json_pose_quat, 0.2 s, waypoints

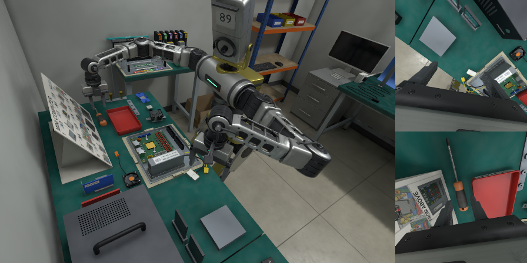R 536 -342 88, 0 5 -100, -100 -4 0, 42. L 340 331 220, 1 0 -100, 50 -87 0, 106. Base. Camera 677 675 777, -47 -60 -64, -84 52 13
{"right": {"position": [0.536, -0.342, 0.088], "rotation": [0.018, -0.721, 0.693, 0.020], "gripper": 0.042}, "left": {"position": [0.340, 0.331, 0.220], "rotation": [0.001, 0.967, 0.256, 0.002], "gripper": 0.106}, "base": [0.000, 0.000, 0.000]}

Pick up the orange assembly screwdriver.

{"right": {"position": [0.539, -0.342, 0.025]}}
